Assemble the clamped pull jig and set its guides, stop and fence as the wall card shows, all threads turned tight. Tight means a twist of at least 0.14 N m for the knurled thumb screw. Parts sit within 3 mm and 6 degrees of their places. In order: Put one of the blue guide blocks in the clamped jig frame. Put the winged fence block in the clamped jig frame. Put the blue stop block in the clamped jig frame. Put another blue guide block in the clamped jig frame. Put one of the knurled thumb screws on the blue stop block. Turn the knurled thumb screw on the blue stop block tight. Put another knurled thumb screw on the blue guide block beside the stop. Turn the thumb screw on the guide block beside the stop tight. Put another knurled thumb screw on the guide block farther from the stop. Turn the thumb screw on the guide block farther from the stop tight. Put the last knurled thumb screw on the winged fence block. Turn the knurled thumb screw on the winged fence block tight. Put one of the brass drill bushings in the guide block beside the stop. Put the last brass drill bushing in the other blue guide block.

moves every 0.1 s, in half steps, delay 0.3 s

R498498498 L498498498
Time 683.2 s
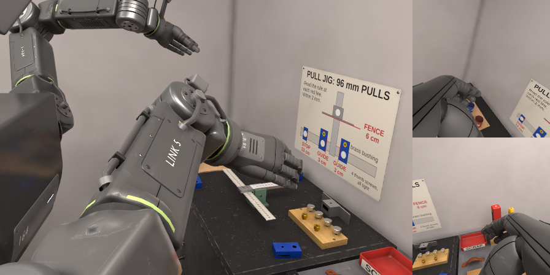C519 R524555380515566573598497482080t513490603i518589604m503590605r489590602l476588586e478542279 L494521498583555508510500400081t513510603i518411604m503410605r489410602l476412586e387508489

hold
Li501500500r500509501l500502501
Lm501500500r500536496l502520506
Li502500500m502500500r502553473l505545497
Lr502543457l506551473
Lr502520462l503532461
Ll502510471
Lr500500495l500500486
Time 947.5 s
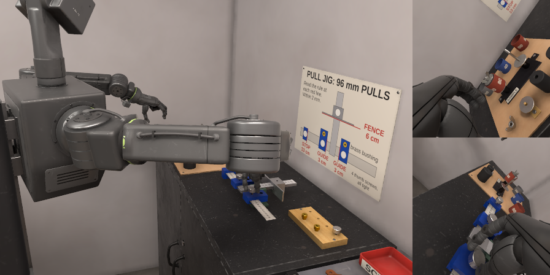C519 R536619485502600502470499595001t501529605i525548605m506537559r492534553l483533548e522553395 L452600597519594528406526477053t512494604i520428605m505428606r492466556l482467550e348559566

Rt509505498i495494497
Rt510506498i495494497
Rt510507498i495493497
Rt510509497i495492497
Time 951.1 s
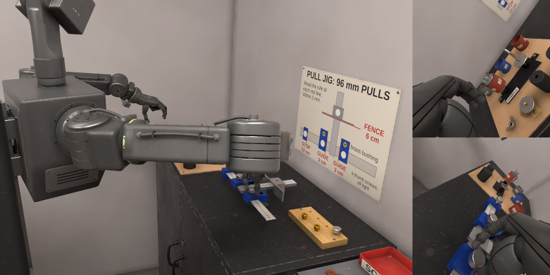C519 R537619485502600502470499595011t502522606i524555606m506537559r492534553l483533548e522553395 L452600597519594528406526477053t512494604i520428605m505428606r492466556l482467550e348559566

Rt509506500i495493498
hold
Rt509506499i495494497
Rt510506498i495494497
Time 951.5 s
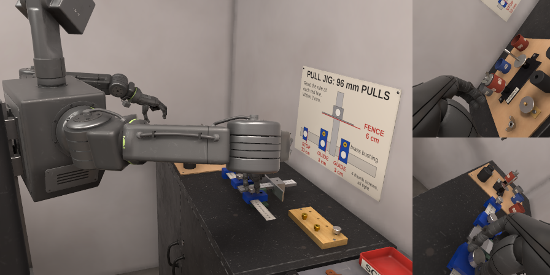C519 R537619485502600502470499595001t501529605i524547606m506537559r492534553l483533548e522553395 L452600597519594528406526477053t512494604i520428605m505428606r492466556l482467550e348559566

Rt510507498i494493497
Rt510508497i494493497
Rt510509497i495492497
Rt509510497i496491497
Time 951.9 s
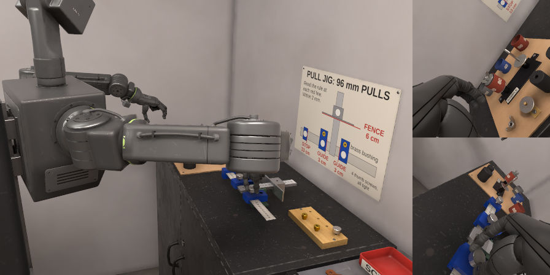C519 R536619485502600502470499595003t504527605i522550606m506537559r492534553l483533548e522553395 L452600597519594528406526477053t512494605i520428605m505428606r492466556l482467550e348559566

hold
Rt502498500i498501500
Rt501495500i499504500
Rt499495500
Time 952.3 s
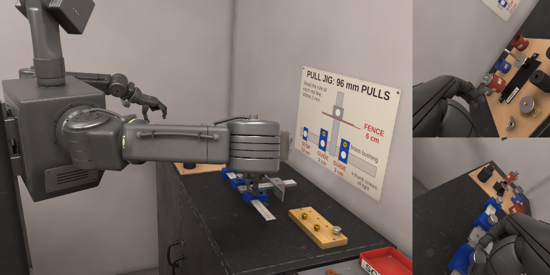C519 R536619485502600502469499595007t512525605i515553606m506537559r492534553l483533548e522553395 L451600598519594528406526477053t512494604i520428605m505428606r492466556l482467550e348559566

Rt495497500i504502500
Rt490501500i510499500
Rt487505500i513495500
Rt489507500i511494500
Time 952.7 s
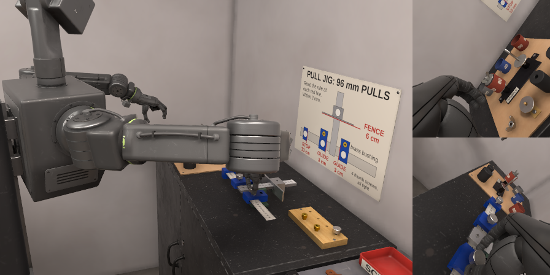C519 R537619485502600502470499595013t514521605i513557606m506537559r492534553l483533548e522553395 L452600598519594528406526477053t512494604i520428605m505428606r492466556l482467550e348559566

Rt496508500i504493499
Rt504510499i497491498
Rt508511499i493489497
Rt509506500i494492498
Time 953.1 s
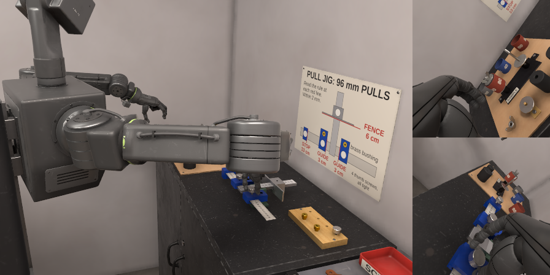C519 R537619485502600502470499595009t500524605i526553607m506537559r492534553l483533548e522553395 L452600597519594528406526477053t512494604i520428605m505428606r492466556l482467550e348559566

Ri495493498
Rt509505499
Rt509506498i495493497
Rt510507498i495493497
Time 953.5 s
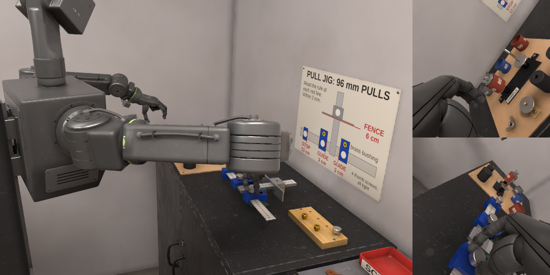C519 R537619485502600502470499595000t502530605i524548606m506537559r492534553l483533548e522553395 L452600597519594528406526477053t512494604i520428605m505428606r492466556l482467550e348559566

Rt510508497i494493496
Rt510509497i495492496
Rt509510497i495491497
hold
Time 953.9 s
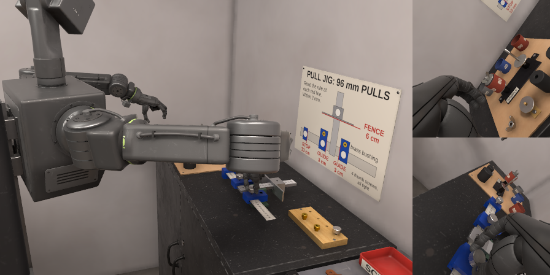C519 R536619485502600502470499595004t505527605i521550606m506537559r492534553l483533548e522553395 L452600598519594528406526477053t512494604i520428605m505428606r492466556l482467550e348559566

Rt503499500i497500500
Rt501496500i499503500
Rt500495500i499504500
Rt498496500i502503500
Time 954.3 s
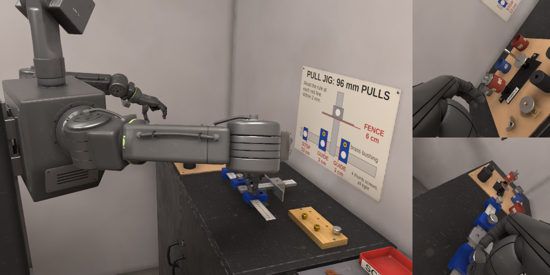C519 R536619485502600502470499595008t513525605i514554606m506537559r492534553l483533548e522553395 L452600597519594528406526477053t512494604i520428605m505428606r492466556l482467550e348559566

Rt492499500i507500500
Rt487503500i512496500
Rt487507500i512494500
Rt493508499i507493499
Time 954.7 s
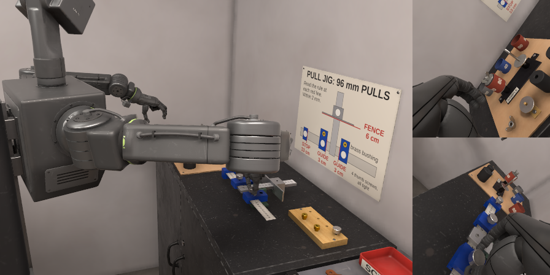C519 R537619485502600502470499595014t513520605i513557606m506537559r492534553l483533548e522553395 L452600597519594528406526477053t512494604i520428605m505428606r492466556l482467550e348559566

Rt501509499i500492498
Rt508511499i495490497
Rt509510499i494490497
Rt509506500i495493499
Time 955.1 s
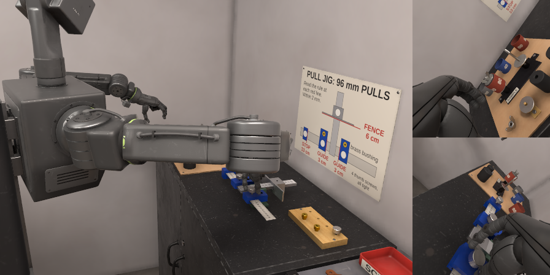C519 R537619485502600502470499595007t499525605i526552606m506537559r492534553l483533548e522553395 L452600597519594528406526477053t512494604i520428605m505428606r492466556l482467550e348559566

Ri495494498
Rt509505499
Rt510506498i495493497
Rt510507498i494493497
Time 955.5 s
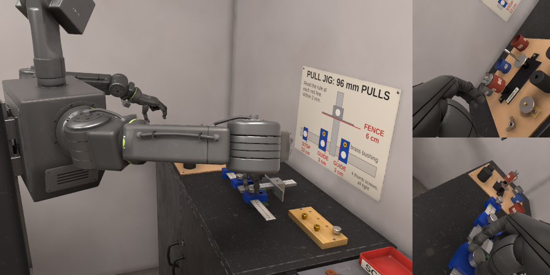C519 R537619485502600502470499595001t502529605i524548606m506537559r492534553l483533548e522553395 L452600597519594528406526477053t512494604i520428605m505428606r492466556l482467550e348559566

Rt510508497
Rt509509497i495491497
Rt508510497
Rt507511497i498490497
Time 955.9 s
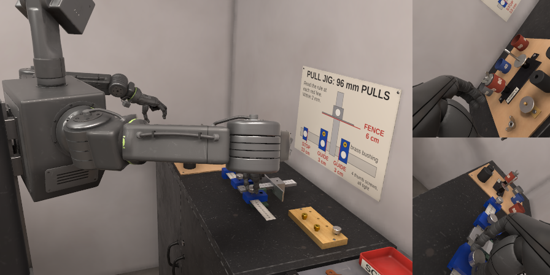C519 R536619485502600502470499595005t506526605i520551606m506537559r492534553l483533548e522553395 L452600598519594528406526477053t512494604i520428605m505428606r492466556l482467550e348559566

Rt503498500i498502500
Rt501495500i498505500
Rt499496500i500504500
Rt494498500i505502500
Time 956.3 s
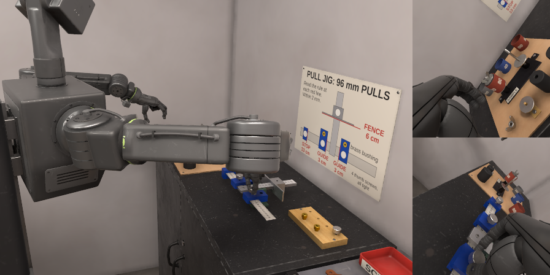C519 R536619485502600502470499595008t513524605i514553606m506537559r492534553l483533548e522553395 L452600598519594528406526477053t512494604i520428605m505428606r492466556l482467550e348559566

Rt489502500i511498500
R498500498t486506500i513495500
Rt490507499i509493499
Rt497508499i502492499
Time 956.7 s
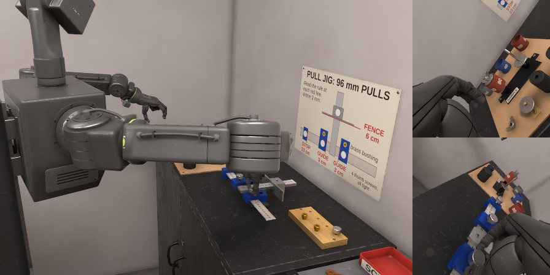C519 R537619485502600502470499595014t512520605i514557606m506537559r492534553l483533548e522553395 L452600597519594528406526477053t512494604i520428605m505428606r492466556l482467550e348559566

Rt505510499i496490498
Rt509510499i494489497
Rt510506500i495493498
hold
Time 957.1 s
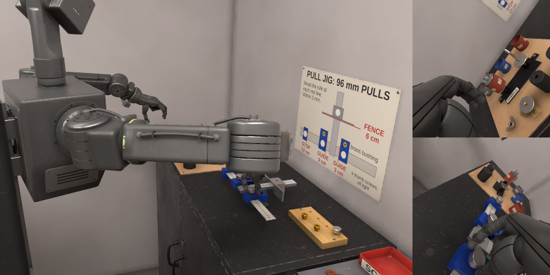C519 R536619485502600502470499595004t499527605i526550606m506537559r492534553l483533548e522553395 L452600597519594528406526477053t512494604i520428605m505428606r492466556l482467550e348559566

Rt509506499i495494497
Rt510507498i495494497
Rt510507498i494493497
Rt510508498i494493497
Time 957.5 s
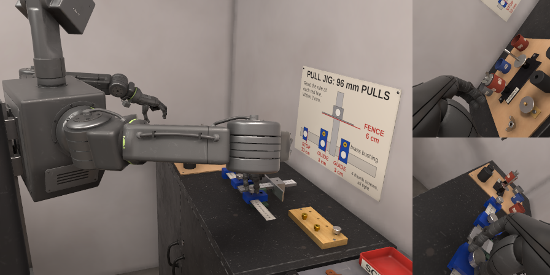C519 R537619485502600502470499595002t502528605i523548606m506537559r492534553l483533548e522553395 L452600597519594528406526477053t512494604i520428605m505428606r492466556l482467550e348559566

Rt510509497
Rt509510497i496491497
Rt508511497
Rt503499500i497501500
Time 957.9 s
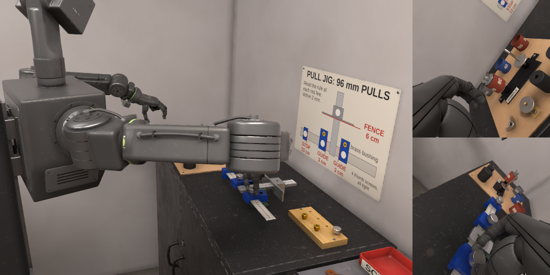C519 R536619485502600502470499595006t506526605i519551606m506537559r492534553l483533548e522553395 L452600597519594528406526477053t512494604i520428605m505428606r492466556l482467550e348559566

Rt502496500i499503500
Rt500495500i499504500
Rt496497500i503503500
Rt491500500i509500500
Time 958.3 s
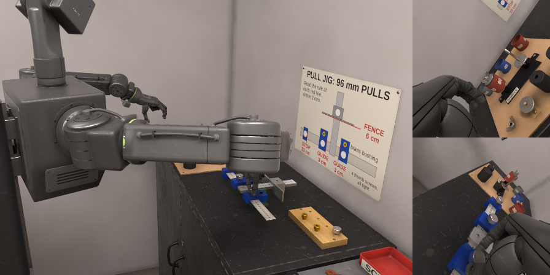C519 R536619485502600502470499595009t514524605i513554606m506537559r492534553l483533548e522553395 L452600598519594528406526477053t512494604i520428605m505428606r492466556l482467550e348559566

Rt487504500i513496500
Rt488507500i512494500
Rt494508499i505493499
Rt502510499i498491498
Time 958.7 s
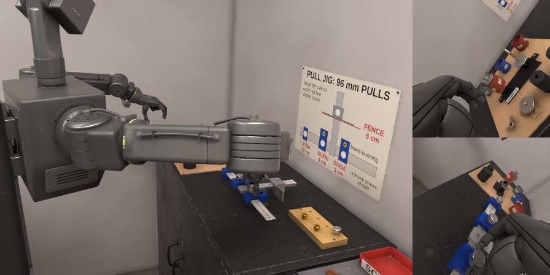C519 R537619485502600502470499595014t510520605i516557606m506537559r492534553l483533548e522553395 L452600597519594528406526477053t512494604i520428605m505428606r492466556l482467550e348559566

Rt508511499i494489497
Rt510507500i494492498
hold
hold
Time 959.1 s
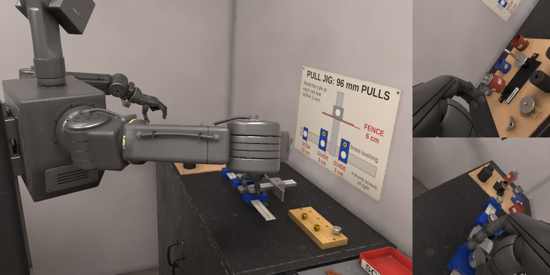C519 R536619485502600502470499595002t500528605i526549606m506537559r492534553l483533548e522553395 L452600597519594528406526477053t512494604i520428605m505428606r492466556l482467550e348559566

Rt509506498i495493497
Rt510507498i495493497
Rt511507498i495493497
Rt510509497i495492497
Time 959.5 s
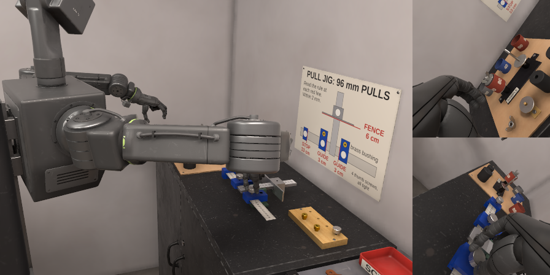C519 R536619485502600502470499595002t503528605i523549606m506537559r492534553l483533548e522553395 L452600597519594528406526477053t512494604i520428605m505428606r492466556l482467550e348559566

Rt509510497i495491497
Rt508510497
Rt504500500i497500500
Rt502498500i498503500
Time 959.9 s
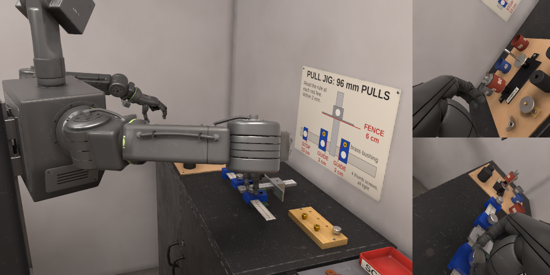C519 R536619485502600502470499595007t508525605i518552606m506537559r492534553l483533548e522553395 L452600598519594528406526477053t512494604i520428605m505428606r492466556l482467550e348559566

Rt501496500i499505500
Rt499496499i501503499
Rt494498499i507501499
Rt488503500i511497500
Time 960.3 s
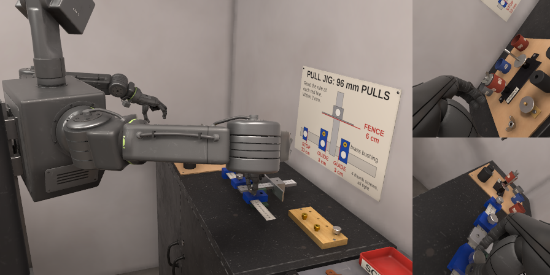C519 R536619485502600502470499595010t513523605i513555606m506537559r492534553l483533548e522553395 L452600597519594528406526477053t512494604i520428605m505428606r492466556l482467550e348559566

Rt487506500i513494500
Rt491508500i508493500
Rt499509500i501492499
Rt506510499i495490498
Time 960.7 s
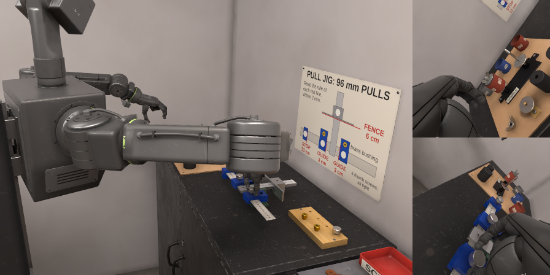C519 R537619485502600502470499595014t507520605i519557606m506537559r492534553l483533548e522553395 L452600597519594528406526477053t512494604i520428605m505428606r492466556l482467550e348559566

Rt509511499i493490497
Rt509506499i495493498
Rt509505500
Rt510506499i496493497
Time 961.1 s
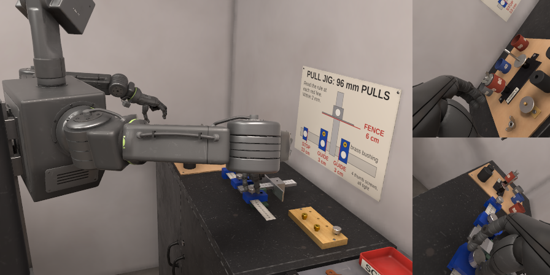C519 R537619485502600502470499595001t500529605i525548605m506537559r492534553l483533548e522553395 L452600597519594528406526477053t512494604i520428605m505428606r492466556l482467550e348559566

Rt510506498i495493497
Rt510507498i494493497
Rt510508497i494493497
Rt510509497i495492497
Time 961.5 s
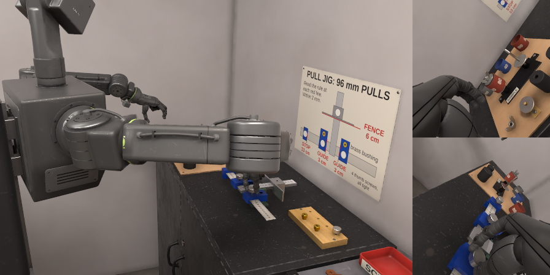C519 R536619485502600502470499595002t503528605i523549606m506537559r492534553l483533548e522553395 L452600597519594528406526477053t512494604i520428605m505428606r492466556l482467550e348559566

Ri496491497
Rt507511497
Rt503499500i498502500
Rt501496500i499505500
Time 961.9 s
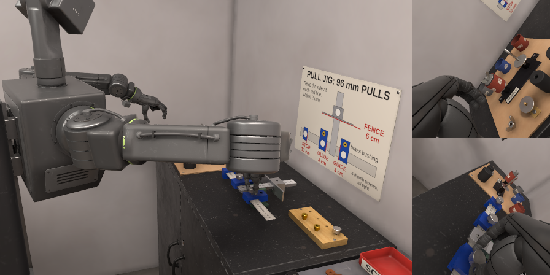C519 R536619485502600502470499595007t509524605i516552606m506537559r492534553l483533548e522553395 L452600597519594528406526477053t512494604i520428605m505428606r492466556l482467550e348559566

hold
Rt495497500i504503500
Rt490501500i510499500
Rt486505500i513495500
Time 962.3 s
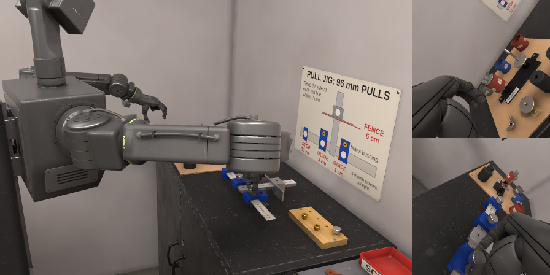C519 R536619485502600502470499595011t514522605i513555606m506537559r492534553l483533548e522553395 L452600597519594528406526477053t512494604i520428605m505428606r492466556l482467550e348559566

Rt488507500i510493500
Rt496508499i503492499
Rt504510499i497491498
Rt509511499i494489497
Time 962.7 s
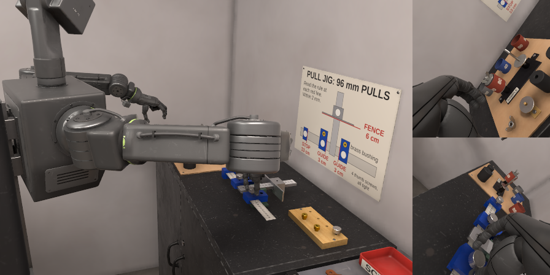C519 R536619485502600502470499595012t504521605i522556606m506537559r492534553l483533548e522553395 L452600597519594528406526477053t512494605i520428605m505428606r492466556l482467550e348559566

Rt510507500i495493498
hold
Rt509506499i495494498
Rt510507498i495494497
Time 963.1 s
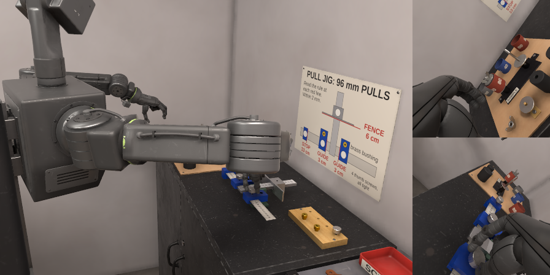C519 R537619485502600502470499595001t501529605i524547605m506537559r492534553l483533548e522553395 L452600597519594528406526477053t512494604i520428605m505428606r492466556l482467550e348559566

Rt511507498i495494497
Rt511508498i495493497
Rt511509497i495492497
Ri496491497
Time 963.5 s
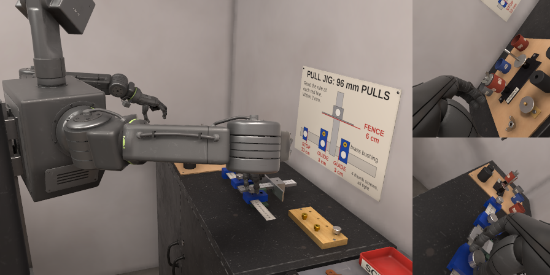C519 R536619485502600502470499595004t503527605i521549606m506537559r492534553l483533548e522553395 L452600597519594528406526477053t512494604i520428605m505428606r492466556l482467550e348559566

Rt508511497i497491497
Rt504501500i497501500
Rt502498500i498504500
Rt501496500i499505500
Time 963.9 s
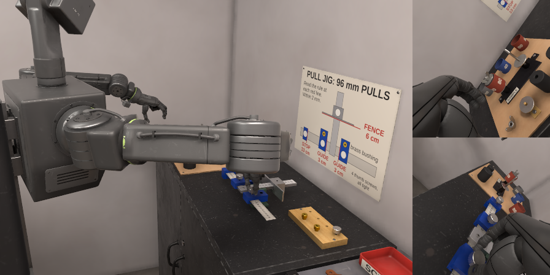C519 R536619485502600502470499595008t510524605i515552606m506537559r492534553l483533548e522553395 L452600597519594528406526477053t512494604i520428605m505428606r492466556l482467550e348559566

Rt498497500i502503500
Rt492499500i507501500
Rt487504500i512497500
Rt487507500i512494500
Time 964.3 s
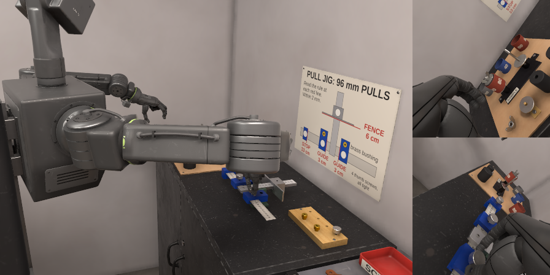C519 R536619485502600502470499595012t513521605i512556606m506537559r492534553l483533548e522553395 L452600597519594528406526477053t512494604i520428605m505428606r492466556l482467550e348559566

Rt493508499i507493499
Rt502509499i500491499
Rt508510499i495490498
Rt509510499i494490497
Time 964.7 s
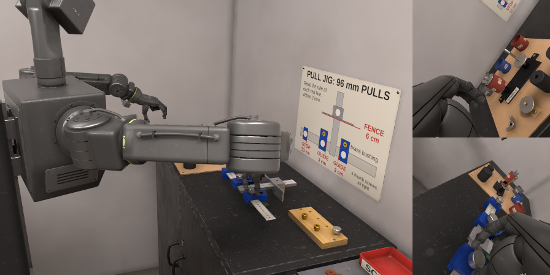C519 R536619485502600502470499595010t501523606i524555606m506537559r492534553l483533548e522553395 L452600597519594528406526477053t512494604i520428605m505428606r492466556l482467550e348559566

Rt509506500i495494498
Rt509506500
Rt510506499i495494498
Rt511507498i495494497
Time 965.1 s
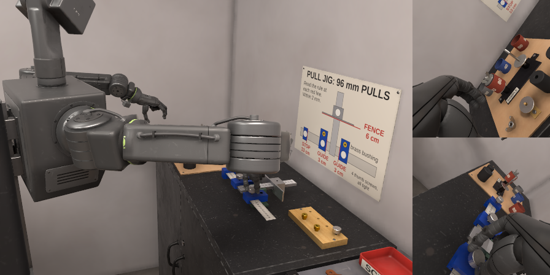C519 R537619485502600502470499595001t501529605i524547606m506537559r492534553l483533548e522553395 L452600597519594528406526477053t512494604i520428605m505428606r492466556l482467550e348559566

Rt511508498i495494497
Rt511509497i495493496
Rt511510497i496492497
Ri497491497
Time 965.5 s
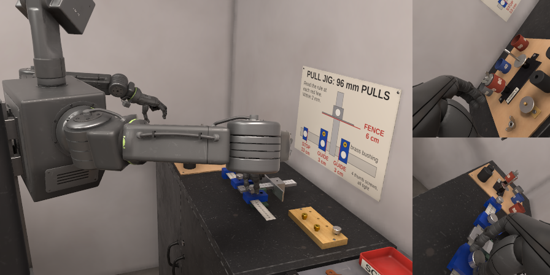C519 R536619485502600502470499595004t503526605i521550606m506537559r492534553l483533548e522553395 L452600597519594528406526477053t512494604i520428605m505428606r492466556l482467550e348559566

Rt508511497i498490497
Rt504499500i498502500
Rt502496500i498505500
Rt500496500i500504500
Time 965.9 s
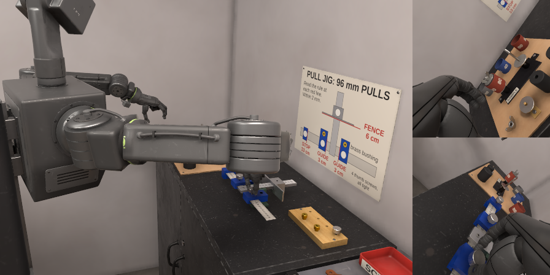C519 R537620485502600502470499595008t510524605i515553606m506537559r492534553l483533548e522553395 L452600597519594528406526477053t512494604i520428605m505428606r492466556l482467550e348559566

R500500498t495498500i505502500
Rt489502500i510498500
Rt487506500i513495500
Rt490507500i509493500
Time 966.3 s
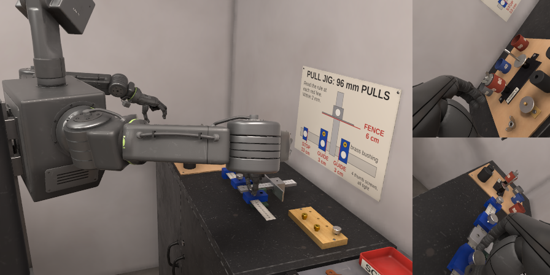C519 R536619485502600502470499595013t513521605i513557606m506537559r492534553l483533548e522553395 L452600597519594528406526477053t512494604i520428605m505428606r492466556l482467550e348559566

Rt498508499i503492499
Rt505510499i496490498
Rt509511499i494489497
Rt509506500i495493498
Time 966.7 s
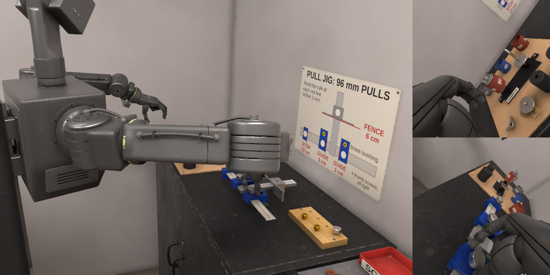C519 R537620485502600502470499595008t500524605i526553606m506537559r492534553l483533548e522554395 L452600597519594528406526477053t512494604i520428605m505428606r492466556l482467550e348559566

hold
Rt509505499i495495498
Rt509505498i495495497
Rt510506498i495494497
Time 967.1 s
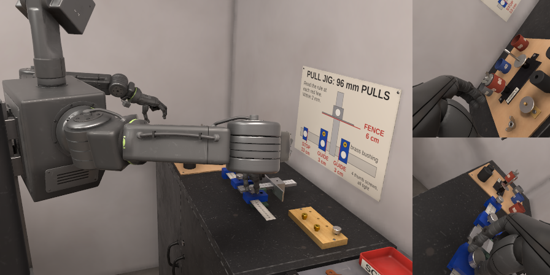C519 R537620485502600502470499595000t503530605i524547606m506537559r492534553l483533548e522554395 L452600597519594528406526477053t512494604i520428605m505428606r492466556l482467550e348559566

Rt510507498i495494497
Rt511508497i495493497
Ri495492497
Rt510510497
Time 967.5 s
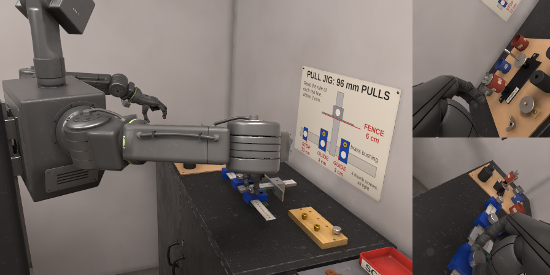C519 R536620485502600502469499595004t505527605i520550606m506537559r492534553l483533548e522554395 L452600597519594528406526477053t512494604i520428605m505428606r492466556l482467550e348559566

Rt507509498i499492498
Rt506503499i500498499
Rt505497500i499504500
Rt505496500i499505500
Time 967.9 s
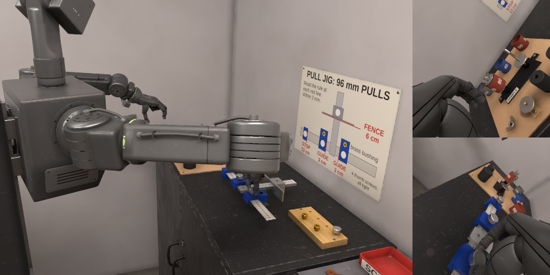C519 R536620485502600502469499595008t509524605i513552606m506537559r492534553l483533548e522554396 L452600598519594528406526477053t512494604i520428605m505428606r492466556l482467550e348559566

hold
Rt500498500
Rt499499500i501501500
hold
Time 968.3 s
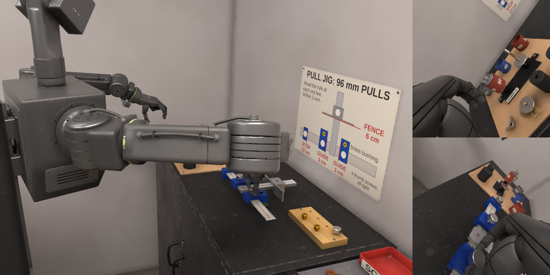C519 R537620485502600502470499595012t513521605i513556606m506537559r492534553l483533548e522554395 L452600597519594528406526477053t512494604i520428605m505428606r492466556l482467550e348559566

Ri499500500m500500501
Ri499500500m500499503r500500502l500500501
Rt499500500m500499503
Rt499502500i500499499m500500503l500500502
R500498498498500502500t500502500
R502498498495500505500t500503500i500495500
Rt500505500
Rt500505500i500495500
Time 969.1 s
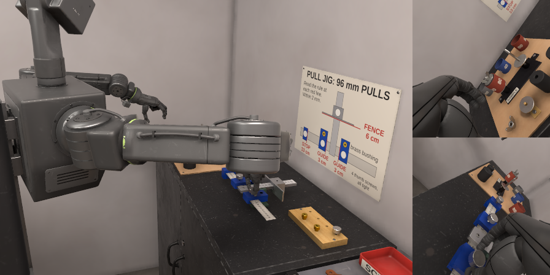C519 R537620485502600502470499595014t512520605i513558606m506536562r492533555l482533549e522554395 L452600597519594528406526477053t512494604i520428605m505428606r492466556l482467550e348559566

Rt500501499
Rt501512496i502486495m500500499r500500499l500500499
Rt503524491i505475489m500500497r500500497l500500498
Rt504531486i507468483
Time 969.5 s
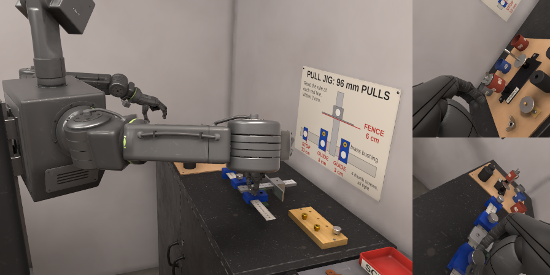C519 R537619485500600500470500595010t513523605i512555606m506537563r492534555l482533550e522553397 L452600598519594528406526477053t512494604i520428605m505428606r492466556l482467550e348559566

Ri506470484m500500497l501500498
Rt503530486m500500497r500500498l501500498
Rt502527489i505473487r500500498
Rt501518494i503480492m500500497r500500498l500500498
Rt500513496i502485495r500500498l500500498
Rt500515495i503483494m500500498r500500498
